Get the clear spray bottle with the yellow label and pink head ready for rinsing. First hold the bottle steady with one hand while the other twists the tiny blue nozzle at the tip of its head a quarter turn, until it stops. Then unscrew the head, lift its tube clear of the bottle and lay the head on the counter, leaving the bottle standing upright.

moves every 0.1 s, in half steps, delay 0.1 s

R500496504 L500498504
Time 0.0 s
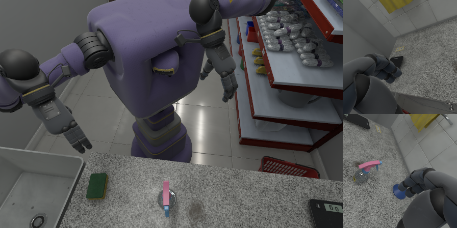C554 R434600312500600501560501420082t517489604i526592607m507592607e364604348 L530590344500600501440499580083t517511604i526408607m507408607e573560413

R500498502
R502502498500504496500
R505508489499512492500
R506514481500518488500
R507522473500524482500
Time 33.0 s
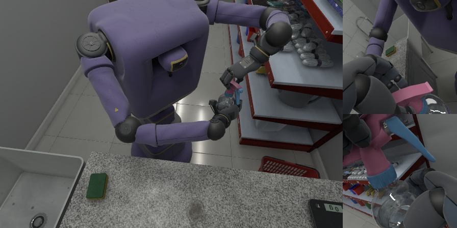C554 R555642370492547588599499510058t517505606i526579607m507579607e462626331 L555615372501600501593499538026t517481605i526439606m507439606e603590443

L496498502t500497500i500505500m500505500
Lt500497500i500505500m500505500
Lt500496500i500504500m500504500
Li500505500m500499500
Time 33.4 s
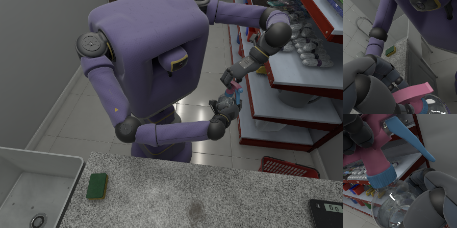C554 R555642370492547588600499510058t518505606i526579607m507579607e462626331 L555615372501600501593499538018t517478605i526445606m507445606e603590443

Lt500502500i500505500
Lt500494498i500505498m500503499
Lt502480493i500514494m500508497
Lt503467486i500522488m500512495
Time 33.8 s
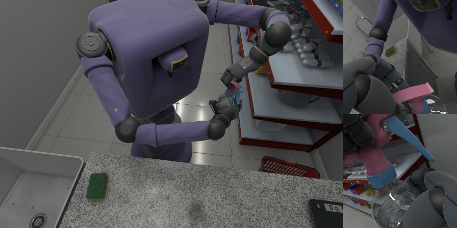C554 R555642370492547588600499510058t518505606i526579607m507579607e462626331 L555615372501600501593499538015t517477605i526446606m507446606e603590443

Lt504466484i500523487m500513494
Li500524487m500514494
L499498502500498500500t504467484
R497496500500504500500 L499498502500480500500i500524486
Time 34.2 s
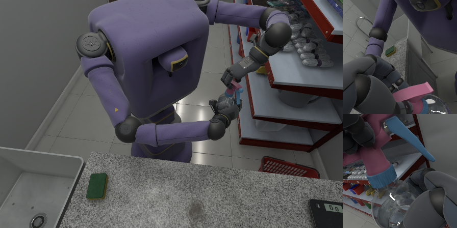C554 R555642370492547588599499510058t518505606i526579607m507579607e462626331 L555615372501600501593499538012t517474605i526447606m507447606e603590443

R497496500500510500500 L497498500501458498500
R496496502501516498500 L498496503500440497500
R496494502501520498500 L498496503498428499500
R497494500500520500500e477492487 L496496502498422499500
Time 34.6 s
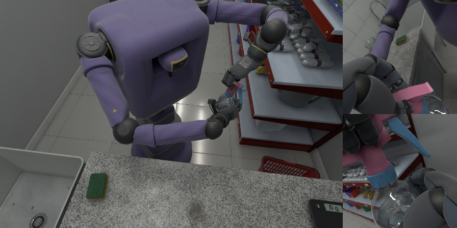C554 R555642371501547588600499499058t518505606i526579607m507579607e458627329 L555615372501600502569498573012t517474605i526447606m507447606e605587450

R496494499500520500500 L497498500500420500500
R496496499500520500500 L497498500500420500500
R497496500500520500500 L496498502500420500500
R496494499501520498500 L496496502498420499500
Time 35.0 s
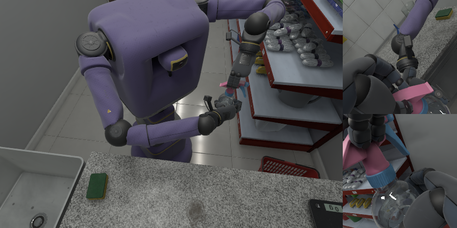C554 R555642370512548587599500486058t517505606i526579607m507579607e453624326 L555615372501600502523498597012t517474605i526447606m507447606e605582453

R494494501501520498500 L496498502498416499500
R497494500500522500500 L497498500498410499500
R497494500502522501500 L497498500500410500500
R496494502502520501500 L496498502500412500500
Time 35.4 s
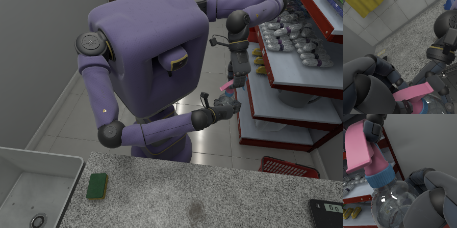C554 R556642370527548584595499470058t517505606i526579607m507579607e450619323 L555615372501600501460499592012t517474605i526447606m507447606e601576443

R495496504502518501500 L496498502500418500500e462460438
R495494504503518500500 L496498502498424499500e456440449
R495494506503518500500e487532507 L495498504500430500500e450428459
R496492505502520501500 L495500504500424500500e439420461
